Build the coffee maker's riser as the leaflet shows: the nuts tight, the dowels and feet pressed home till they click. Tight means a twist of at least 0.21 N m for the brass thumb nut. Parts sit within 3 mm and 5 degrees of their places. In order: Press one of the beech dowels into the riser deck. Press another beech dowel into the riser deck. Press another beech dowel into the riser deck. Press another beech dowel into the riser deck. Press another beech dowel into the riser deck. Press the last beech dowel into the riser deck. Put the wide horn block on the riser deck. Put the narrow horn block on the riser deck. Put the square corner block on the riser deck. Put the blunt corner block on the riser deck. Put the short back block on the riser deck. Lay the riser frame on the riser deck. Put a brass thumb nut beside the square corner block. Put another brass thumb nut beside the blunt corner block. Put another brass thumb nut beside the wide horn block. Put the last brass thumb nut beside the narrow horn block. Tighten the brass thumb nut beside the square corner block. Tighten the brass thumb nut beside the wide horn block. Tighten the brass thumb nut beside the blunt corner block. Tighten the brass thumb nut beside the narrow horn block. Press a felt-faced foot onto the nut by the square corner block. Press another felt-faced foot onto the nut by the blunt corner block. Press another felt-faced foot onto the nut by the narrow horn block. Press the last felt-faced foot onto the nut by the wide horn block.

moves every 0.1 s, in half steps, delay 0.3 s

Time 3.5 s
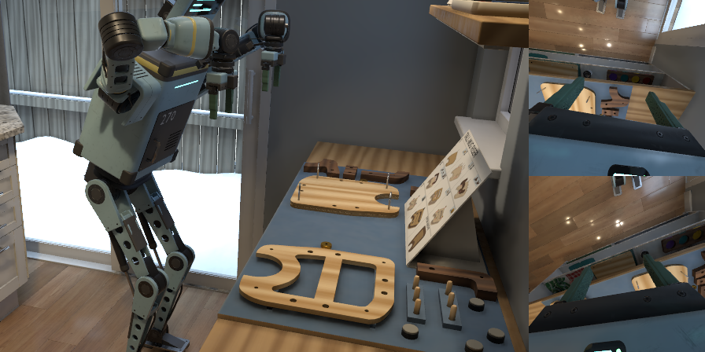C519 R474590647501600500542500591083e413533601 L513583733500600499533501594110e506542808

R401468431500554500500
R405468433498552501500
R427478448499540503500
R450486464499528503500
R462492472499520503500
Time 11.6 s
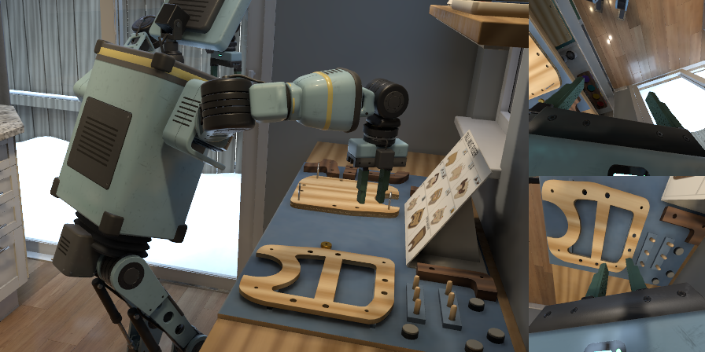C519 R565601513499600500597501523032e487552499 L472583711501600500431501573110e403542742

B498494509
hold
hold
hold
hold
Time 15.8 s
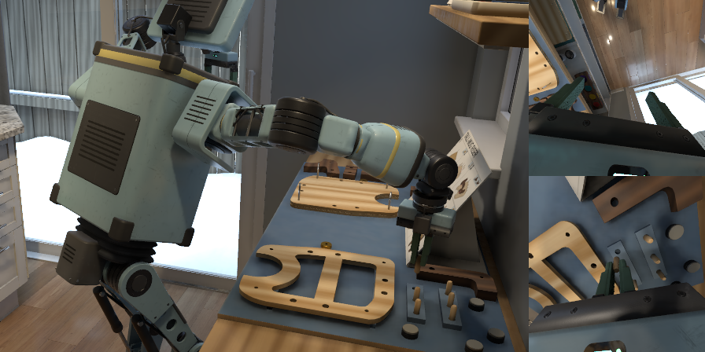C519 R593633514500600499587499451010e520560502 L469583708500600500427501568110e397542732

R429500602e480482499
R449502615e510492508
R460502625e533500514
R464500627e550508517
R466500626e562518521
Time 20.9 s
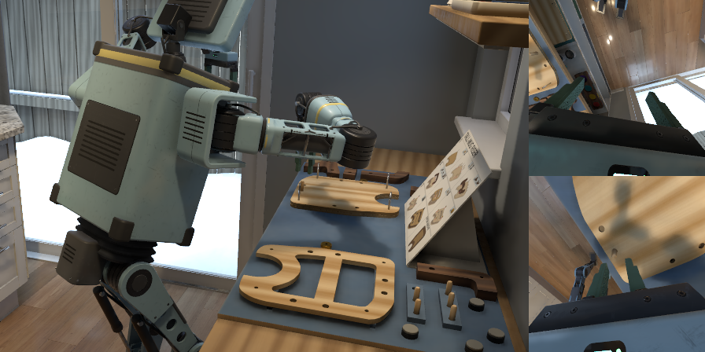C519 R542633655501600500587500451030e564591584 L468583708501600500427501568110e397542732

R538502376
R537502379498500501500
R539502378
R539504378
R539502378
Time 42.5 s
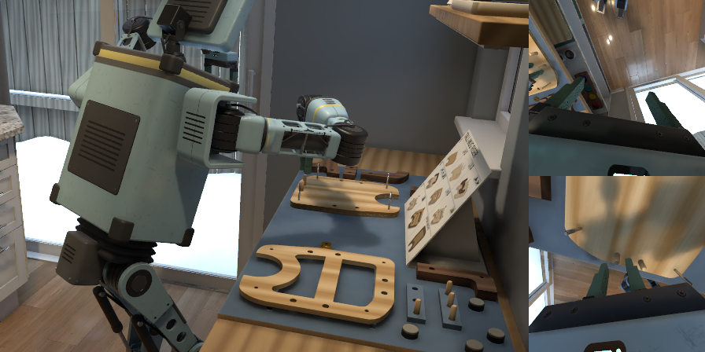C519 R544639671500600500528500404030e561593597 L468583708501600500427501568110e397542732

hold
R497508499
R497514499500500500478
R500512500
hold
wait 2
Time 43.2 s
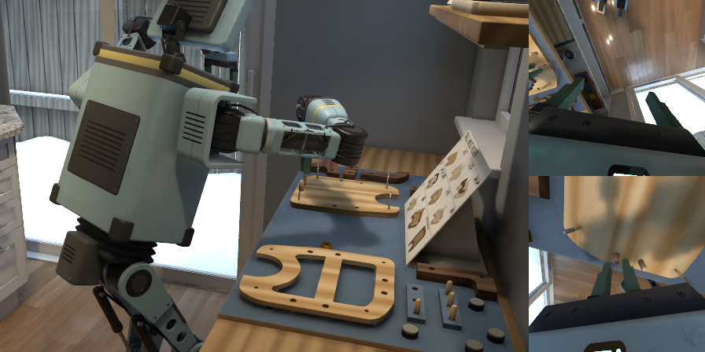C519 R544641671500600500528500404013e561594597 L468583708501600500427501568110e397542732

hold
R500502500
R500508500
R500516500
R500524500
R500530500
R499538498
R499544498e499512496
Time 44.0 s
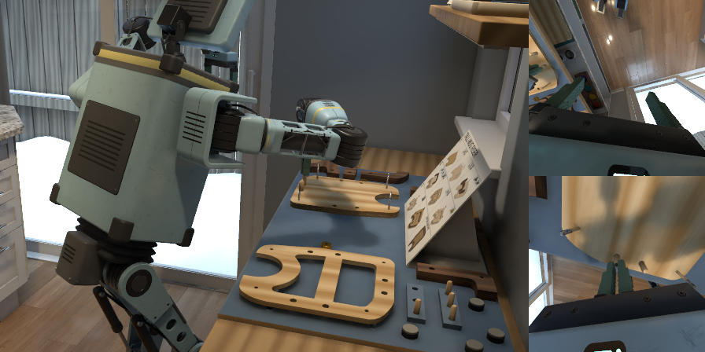C519 R544642671500600500528500404007e561595597 L468583708501600500427501568110e397542732

R501544497
hold
hold
hold
R502532496
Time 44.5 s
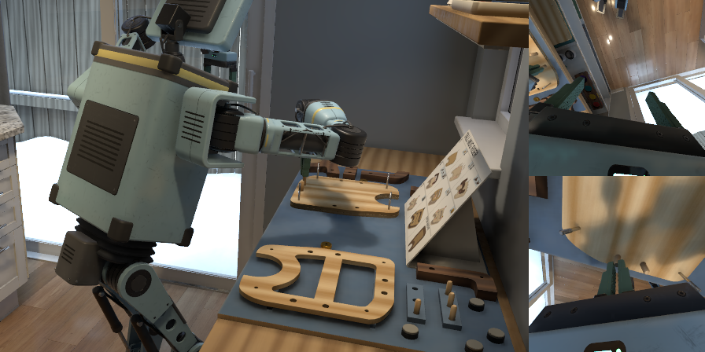C519 R544643671501600501528501404007e561594597 L468583707501600500427501568110e397542732

R504522495498500504524
R504504495
R502488496
R498464501
R496472501
R497486502
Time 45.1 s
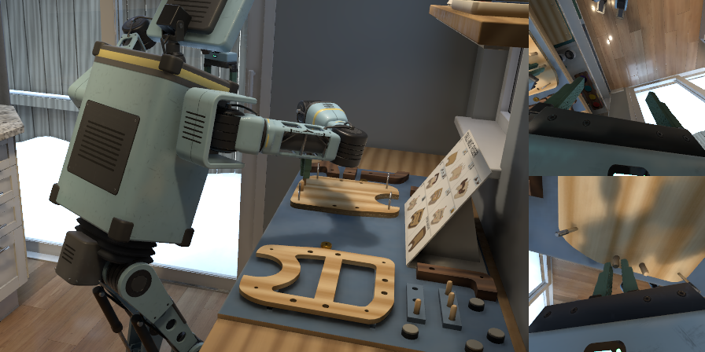C519 R544645671499600500528500404024e561595596 L468583708500600499427501568110e397542732

hold
hold
hold
hold
R500518500499500498494
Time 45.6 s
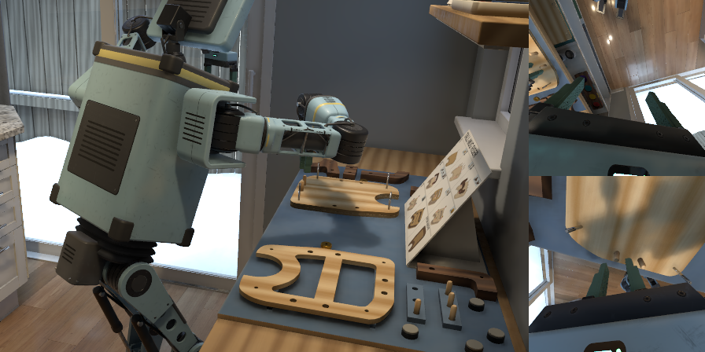C519 R544639671499600500528501404031e561592597 L468583708501600500427501568110e397542732

R502536499
R502542499
R501538502
R500524500
hold
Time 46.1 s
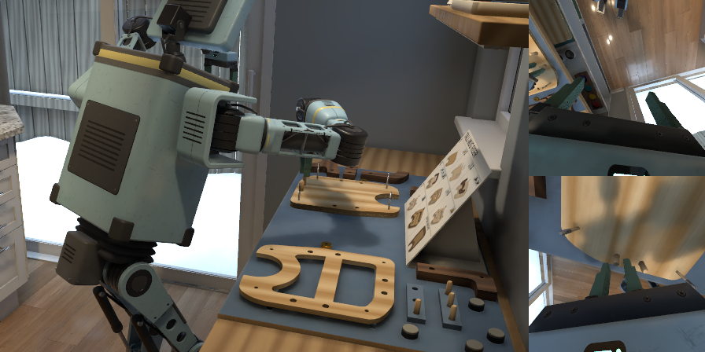C519 R544643671500600500528500404025e561594597 L468583708501600500427501568110e397542732

hold
R500500500500500500475
hold
hold
hold
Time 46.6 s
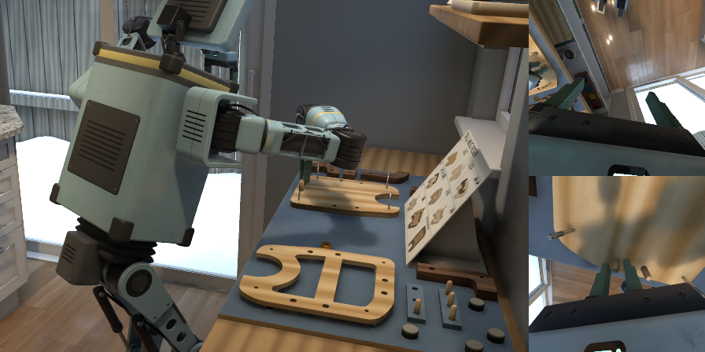C519 R544648671500600500528500404025e561596596 L468583708501600500427501568110e397542732

hold
hold
R500502500
R500510500
R500518500
R500520500
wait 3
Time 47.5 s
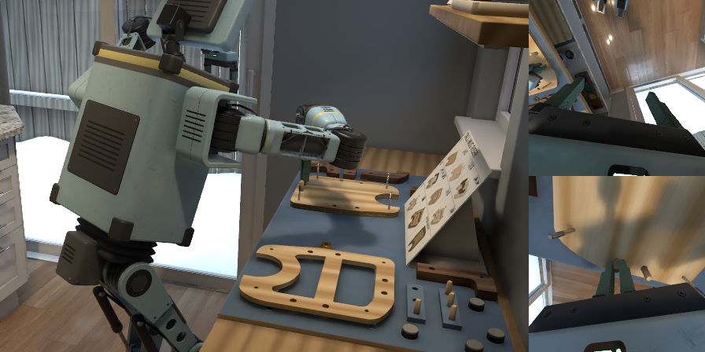C519 R544647671500600500528500404010e561596596 L468583707501600500427501568110e397542732

R500514500
R500508500
R500502500
R500496500
hold
R500494500
hold
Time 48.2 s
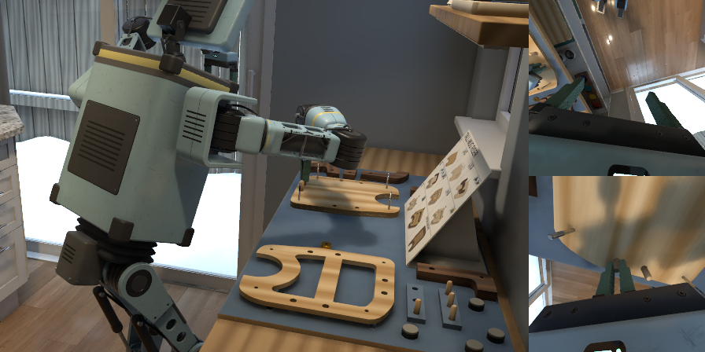C519 R544647671500600500528500404010e561596596 L468583708500600500427501568110e397542732

hold
hold
R500500500500500500520
R500502500
R500504500
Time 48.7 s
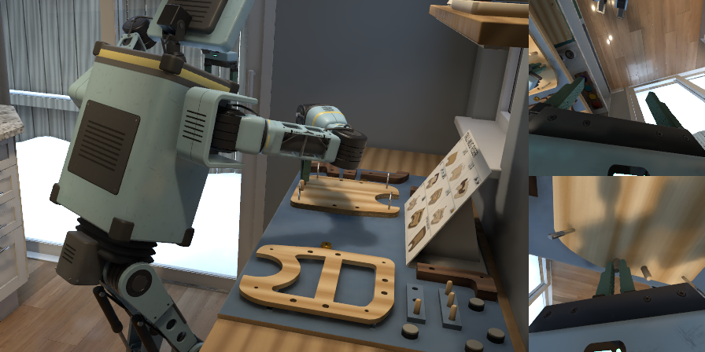C519 R544647671500600500528500404010e561596596 L469583708501600500427501568110e397542732

R500502500
R500486500
R499464498
R502432492
R506414479
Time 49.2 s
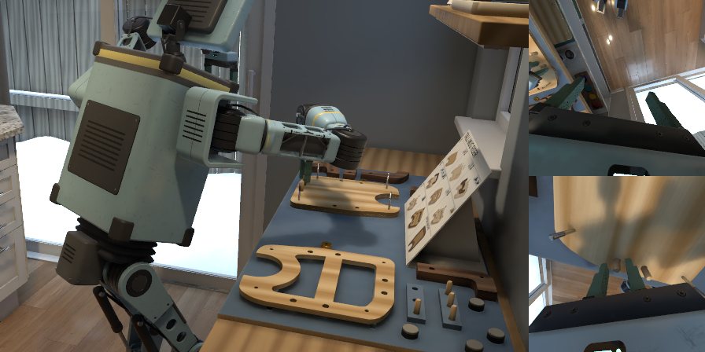C519 R544647671500600500528500404030e561596596 L469583708501600500427501568110e397542732

R516434437
R525472392
R531494369
R531500366e506490364
R531502369e493486363
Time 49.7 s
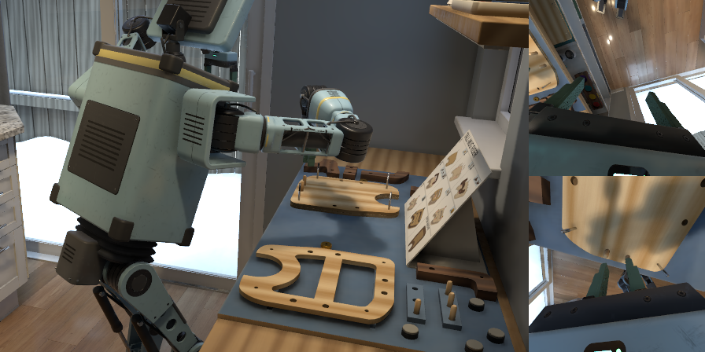C519 R546631662500600500528500404030e563589591 L468583708501600499427501568110e397542732

R531502369e479486363
R531502366
R532504368498502501500
R531504369
R530500372
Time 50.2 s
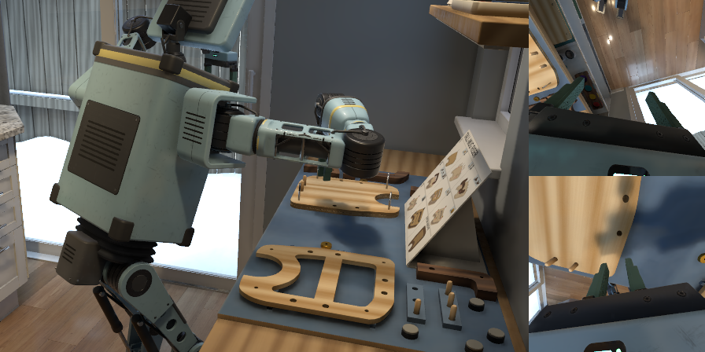C519 R555630626500600500528500404030e563587554 L468583708501600500427501568110e397542732

R530500372
R532502371
R532502371e409472414
R532502371e407478425
R533500372e411482439
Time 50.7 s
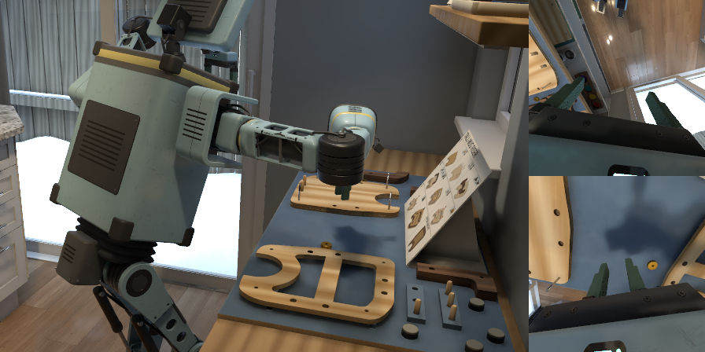C519 R563630590500600500527499404030e546580519 L468583708501600499427501568110e397542732

R533500372e420484452
R533500372e426488460
R534502370e438490472
R534504370e447496478
R535502371
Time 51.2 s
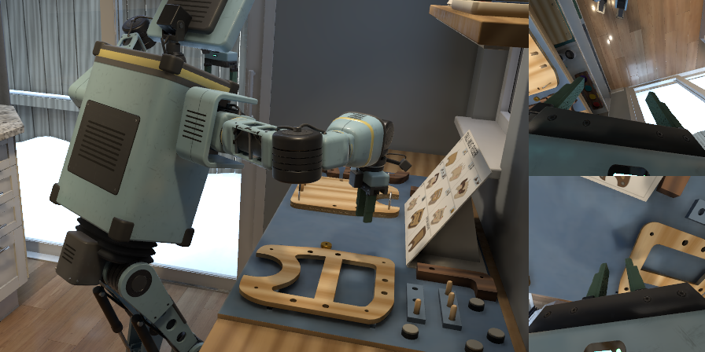C519 R572630554500600499527499404030e521574500 L468583708501600500427501568110e397542732

R533502372499500498500
R535500371e481502493
R534500370e496506498
R534504374e508504502
R532516385e518508505
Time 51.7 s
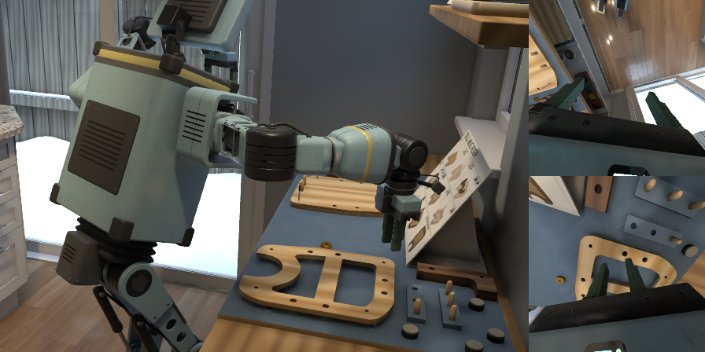C519 R580631518500600499527499404030e508572494 L468583708501600500427501568110e397542732

R528526405e522514507
R517534446
R508534483
R503522501
hold
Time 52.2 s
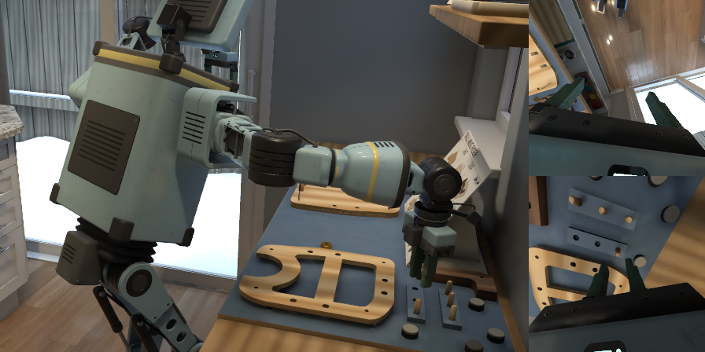C519 R587635488500600499527499404030e510575495 L469583708500600500427501568110e397542732

hold
R501500502
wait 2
R501508504
R500520507
R498534508
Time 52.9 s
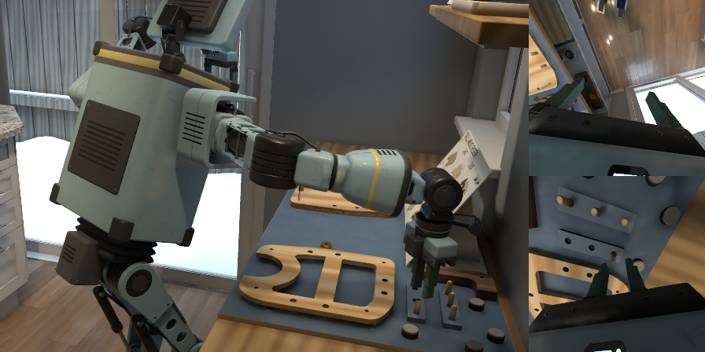C519 R588638487500600498527499404030e512576495 L469583708501600500427501568110e397542732

R498542508500502500500
R499538506
R500526500
R500512500
R500504500
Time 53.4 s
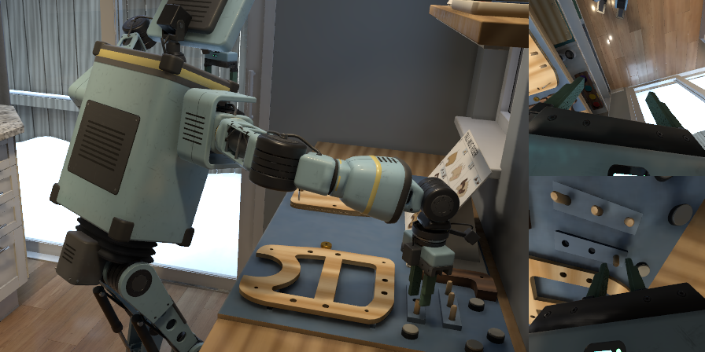C519 R587645489500600498527498404030e512577495 L468583708501600500427501568110e397542732

hold
R500500500500500500470
hold
hold
hold
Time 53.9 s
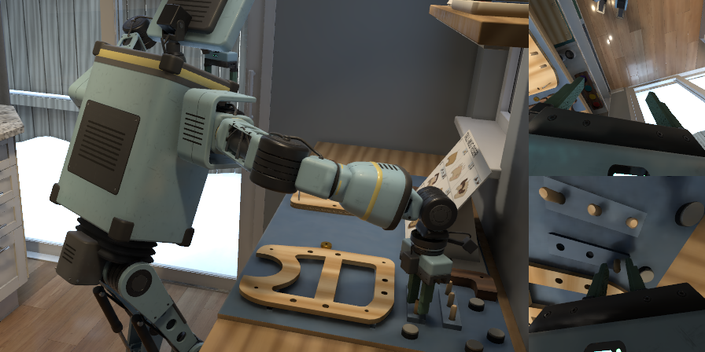C519 R588649489500600498526498404030e513577495 L468583708501600500427501568110e397542732

hold
hold
R500484500
R500462500e493496497
R499428503e491490497
R501404512e492480498
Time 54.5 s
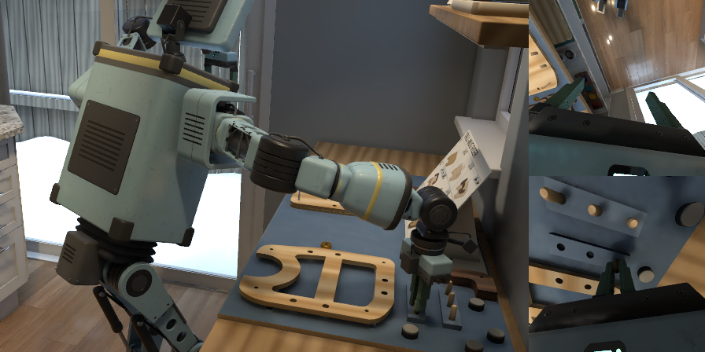C519 R588649489500600498527498404010e513577495 L468583708501600500427501568110e397542732

R502410549
R504434589
R506464618
R508488631e529502512
R506500635e540510517
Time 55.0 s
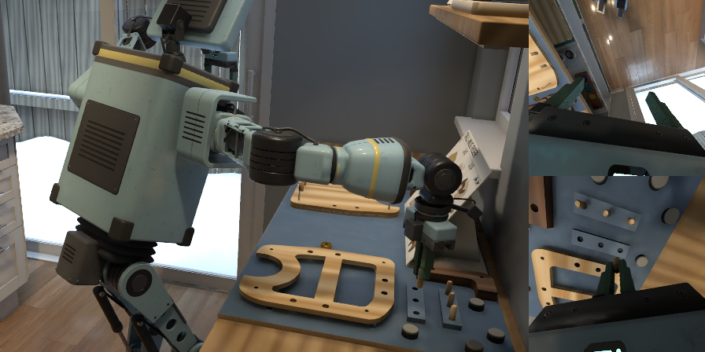C519 R588630494500600498526498403010e511573495 L468583708501600500427501568110e397542732

R503502635e545510521
R497500634e550508525
R493500634e556510530
R490500634e559512535
R489502635e565516543
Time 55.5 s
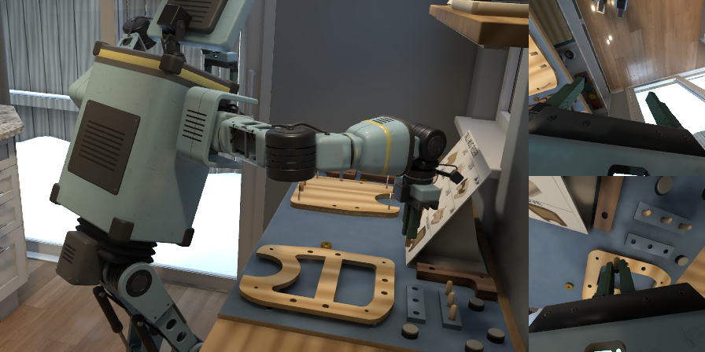C519 R590626528500600498526498404010e519573499 L469583708500600500427501568110e397542732

R489500635
R487502633
R489500632500500500500
R490500634
R490500634
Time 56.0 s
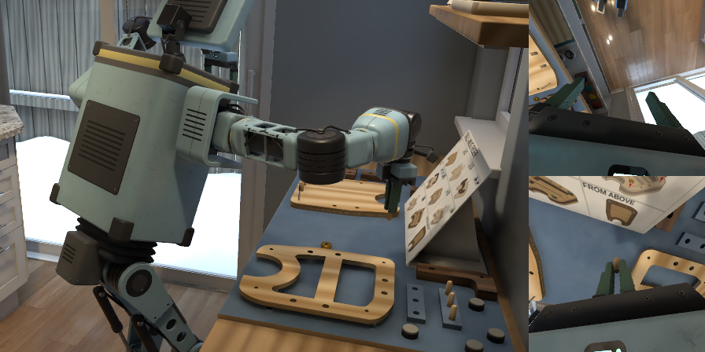C519 R588626565500600498526498404010e536577509 L468583708500600500427501568110e397542732

R490500634
R489500632e555518605
R489500635
R490500634
R490502634
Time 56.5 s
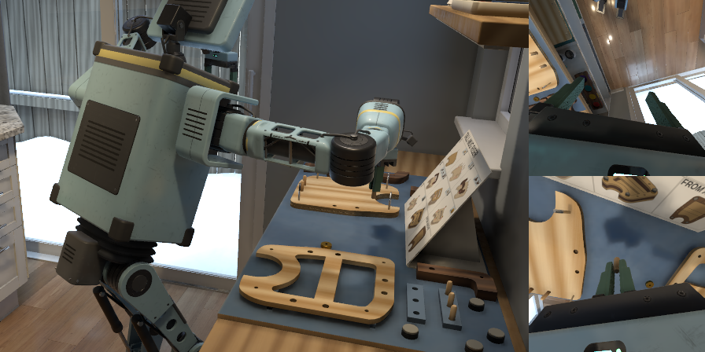C519 R585626602500600498526499403010e555584533 L469583708500600500427501568110e397542732

R489502635
R489500635501500497500
R489498635
R490500634
R491502635
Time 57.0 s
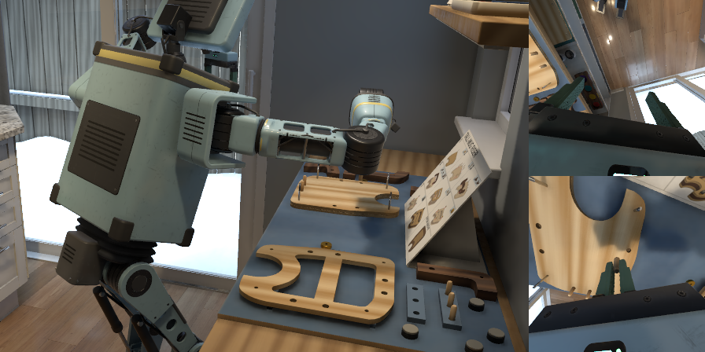C519 R582627639500600498526499403010e565588567 L469583708500600500427501568110e397542732

R491506631
R491530609
R495556580
R500560543502502499500
R503544512
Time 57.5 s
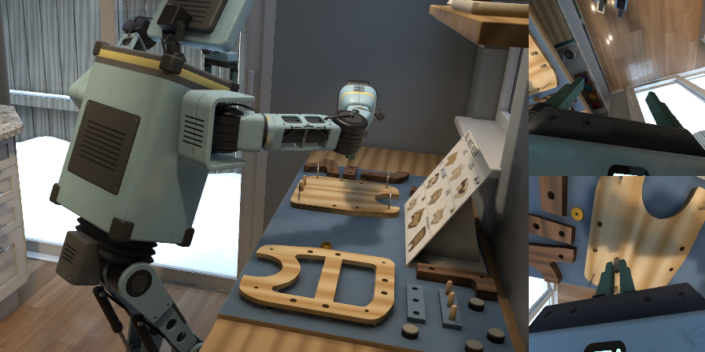C519 R579627675500600498526498403010e559586604 L469583708500600500427501568110e397542732

R503524498
hold
hold
hold
R500512500
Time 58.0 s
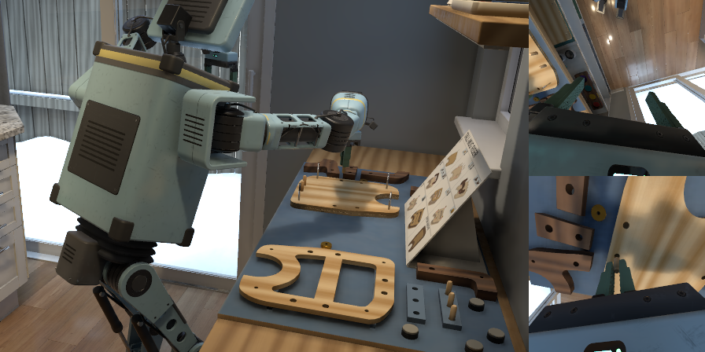C519 R578639686501600498525498403010e554590614 L469583708500600500427501568110e397542732

R497522499501500502500
R494530499
R496530501
R497530499
R500528500
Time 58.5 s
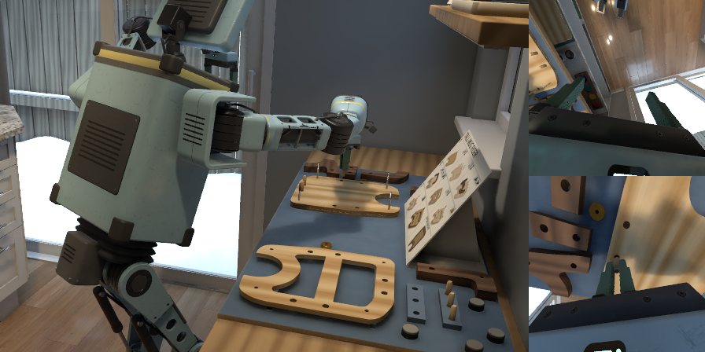C519 R578642686500600499525499403010e554591614 L469583708501600500427501568110e397542732

R502526499
R502532499
R503530501
hold
hold
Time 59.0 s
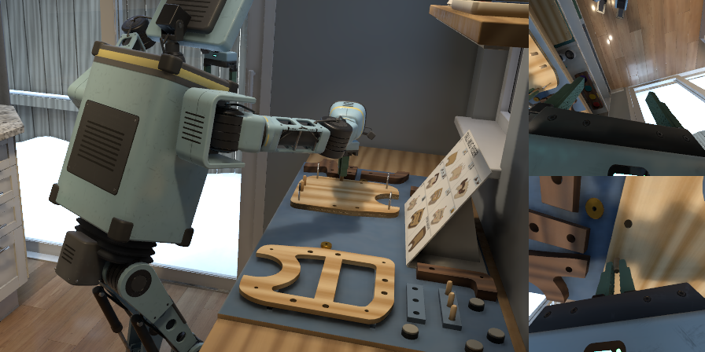C519 R577647686500600499525499403010e554594614 L468583707501600500427501568110e397542732

hold
R500530500
R500532500
R500532500
hold
hold
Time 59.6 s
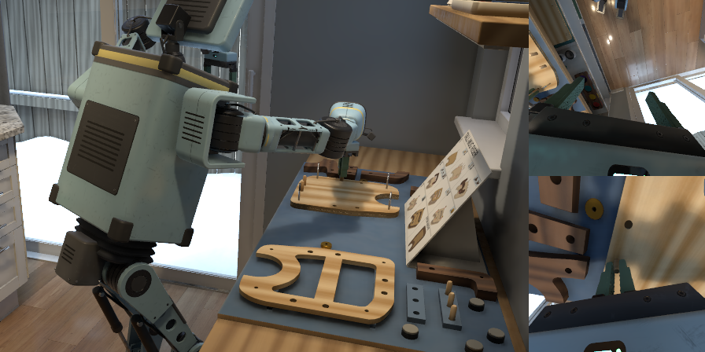C519 R577648686500600499525499403010e553594614 L468583707501600500427501568110e397542732

hold
R500522500501500502520
R500514500
R500506500
R501482502
R499486498500500500500
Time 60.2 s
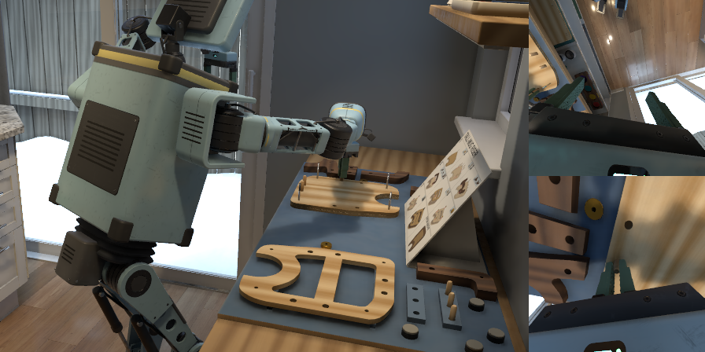C519 R577648686501600500525499403012e554595614 L468583707501600500427501568110e397542732

R499492498
R500484500
R496466498
R475448488
R453440476
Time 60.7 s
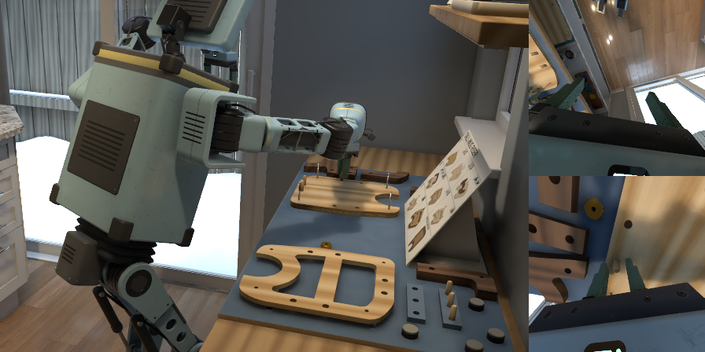C519 R577648686500600499525499403030e554595613 L468583708501600500427501568110e397542732

R425462463
R404490453
R395504447
R393504446498502501500e512512461
R414512457
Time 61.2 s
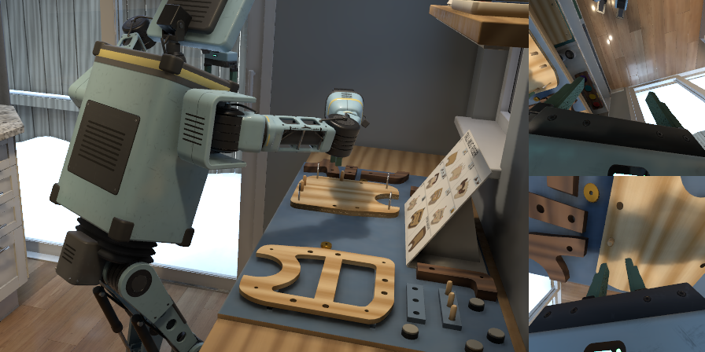C519 R568635682500600500525500403030e558591606 L468583708501600500427501568110e397542732

R450524475
R480524492
R494514499
hold
hold
